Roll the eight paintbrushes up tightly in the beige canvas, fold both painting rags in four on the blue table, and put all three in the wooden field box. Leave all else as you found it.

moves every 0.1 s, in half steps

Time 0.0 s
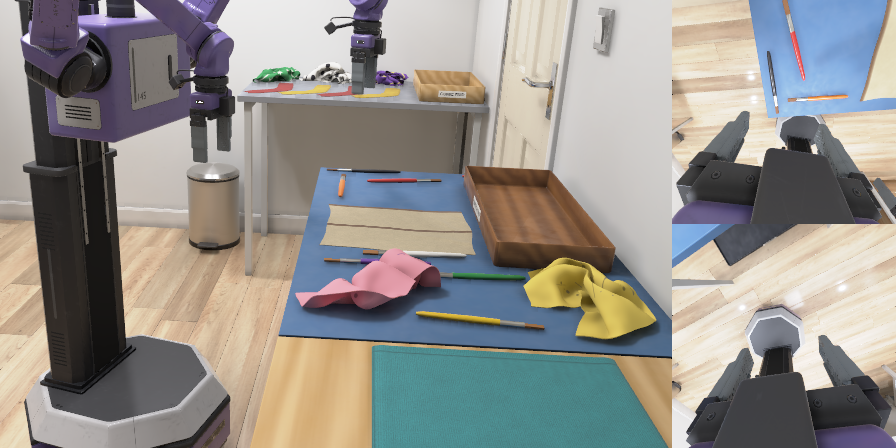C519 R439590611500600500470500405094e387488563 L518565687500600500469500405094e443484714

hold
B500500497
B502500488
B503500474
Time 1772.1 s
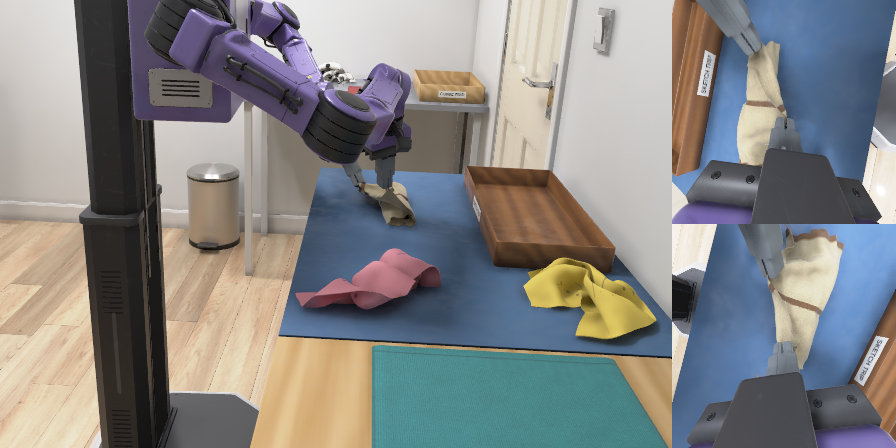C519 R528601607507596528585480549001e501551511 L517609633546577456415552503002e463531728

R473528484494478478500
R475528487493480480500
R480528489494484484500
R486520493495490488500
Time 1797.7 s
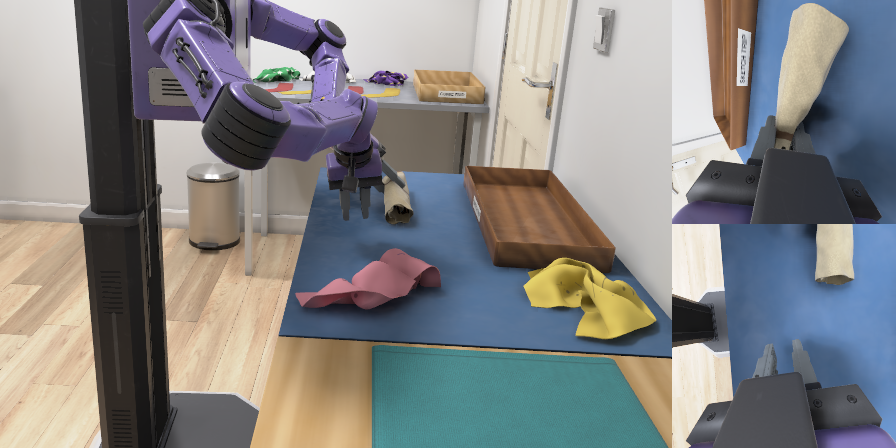C519 R512605571508593537599488509025e472544476 L537610628575566497434575501025e493540706

hold
hold
hold
hold
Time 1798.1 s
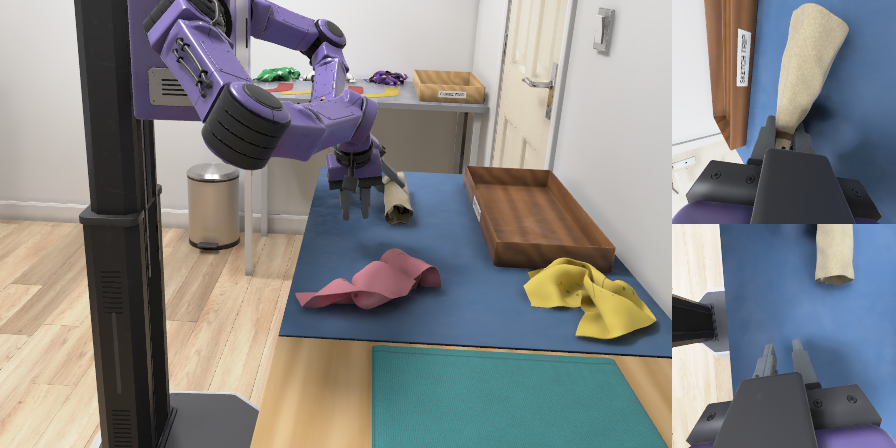C519 R512605571508593537599488509025e472544476 L537610628575566497434575501025e493540706

hold
hold
hold
hold
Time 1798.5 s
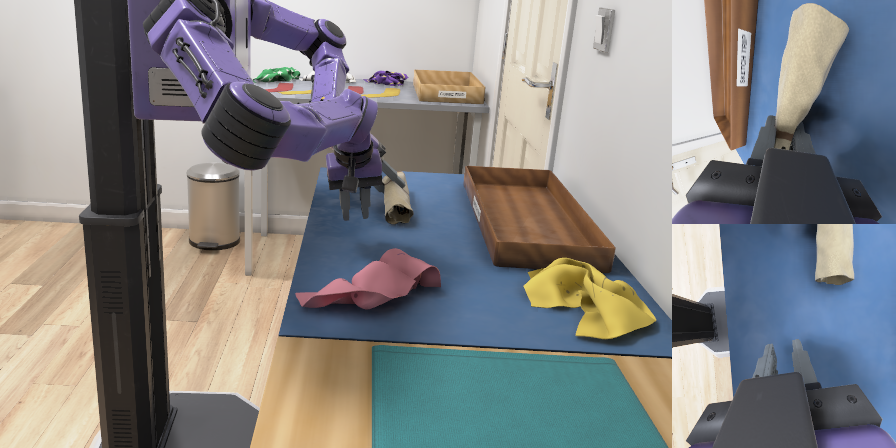C519 R512605571508593537599488509025e472544476 L537610628575566497434575501025e493540706

hold
hold
hold
hold
hold
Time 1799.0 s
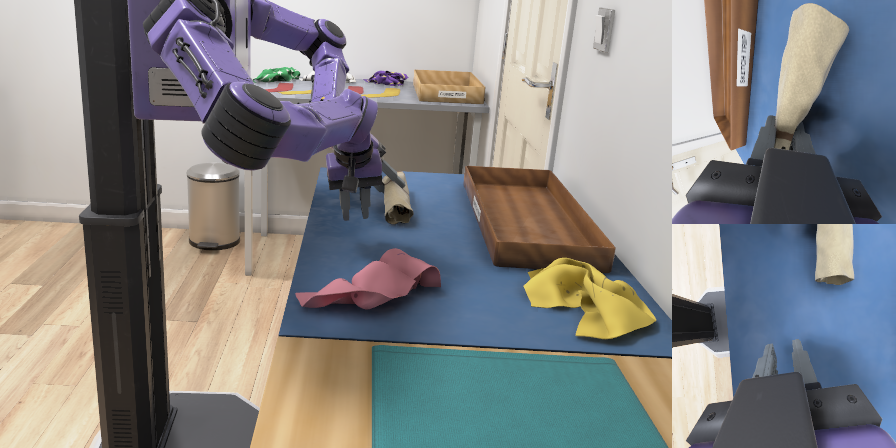C519 R512605571508593537599488509025e472544476 L537610628575566497434575501025e493540706

hold
hold
hold
hold
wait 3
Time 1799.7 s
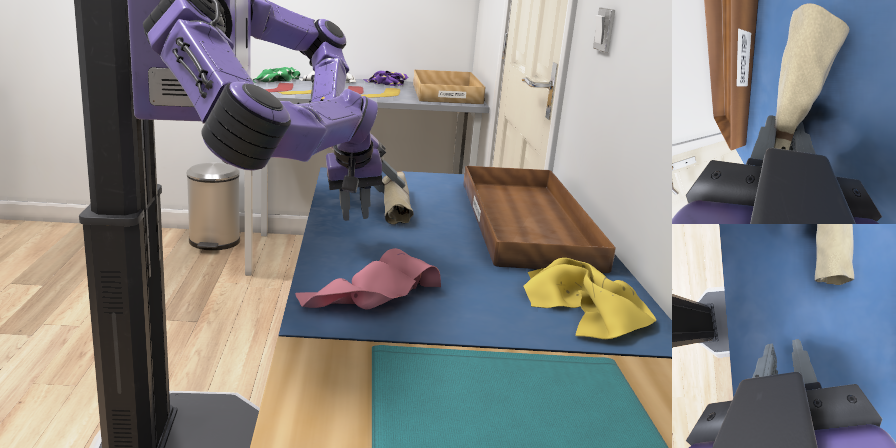C519 R512605571508593537599488509025e472544476 L537610628575566497434575501025e493540706

hold
hold
hold
hold
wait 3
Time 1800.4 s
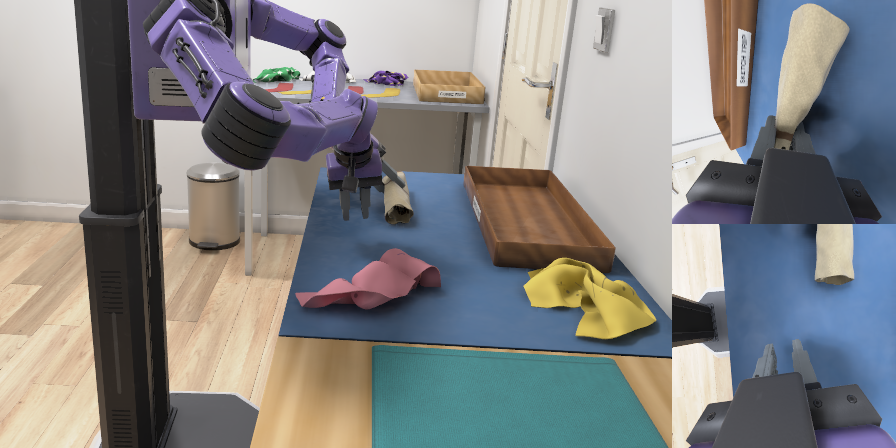C519 R512605571508593537599488509025e472544476 L537610628575566497434575501025e493540706

hold
hold
hold
hold
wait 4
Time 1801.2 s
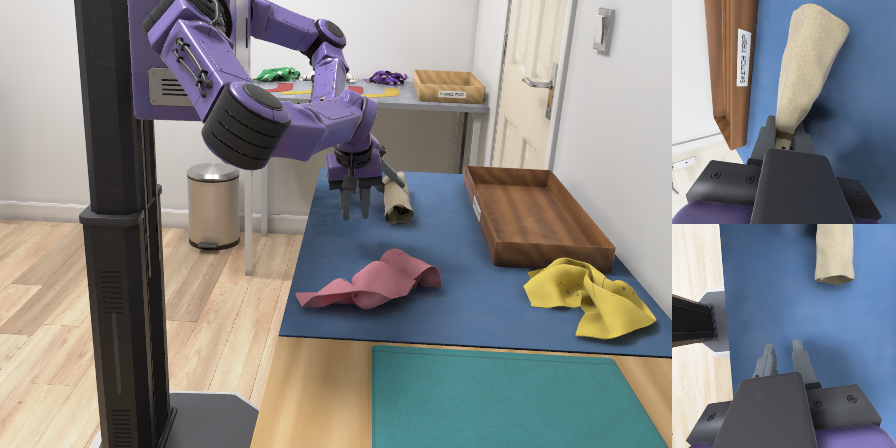C519 R512605571508593537599488509025e472544476 L537610628575566497434575501025e493540706

hold
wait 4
L497502500500500503500
L493502501
L489504502500500503500
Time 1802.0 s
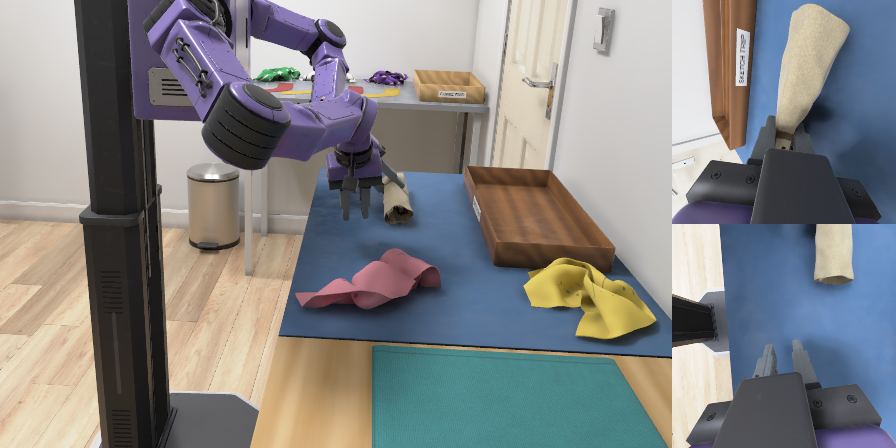C519 R512605571508593537599488509025e472544476 L537610628574567497433574501025e493539706

L486506502500500503500
L483506502501500504500
L482506500500500506500
L482506500501500507500
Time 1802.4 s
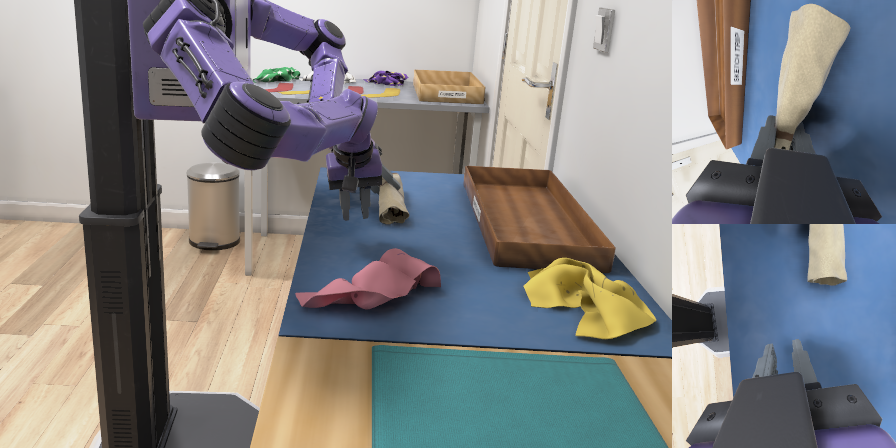C519 R512605571508593537599488509025e472544476 L534611628572569497431572501025e492540706

L484506500501500507500
L484506500501500507500
L484504500500500506500
L486504502500500506500
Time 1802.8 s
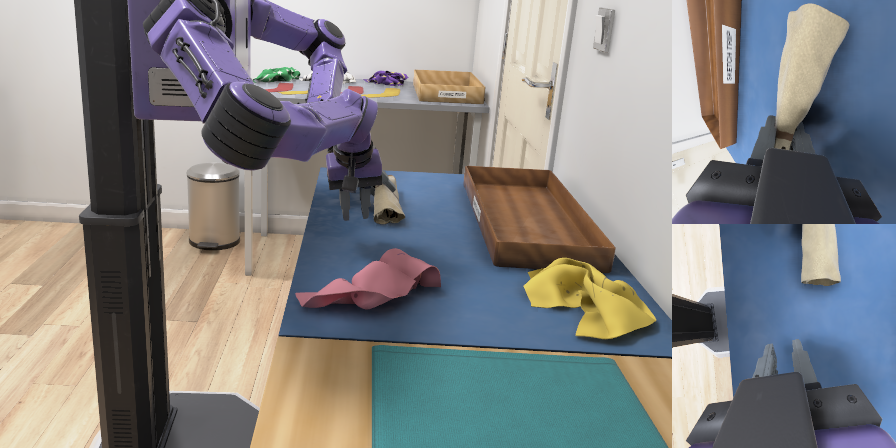C519 R512605571508593537599488509025e472544476 L532613628570572497428570501025e492540707

L490502501
L493502501
hold
hold
